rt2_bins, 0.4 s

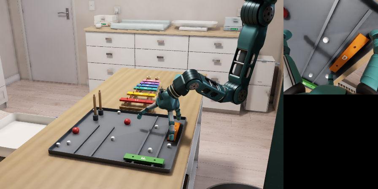R 339 315 808, 17 5 -99, -95 -27 -17, 148, tips 0 -105 138, 91 53 139, -91 53 139. Base. Camera -165 1290 1366, 49 -79 -35, -85 -53 0

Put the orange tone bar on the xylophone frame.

0 128 128 121 128 128 128 0 128 133 131 122 124 132 134 124 132 128 128 128
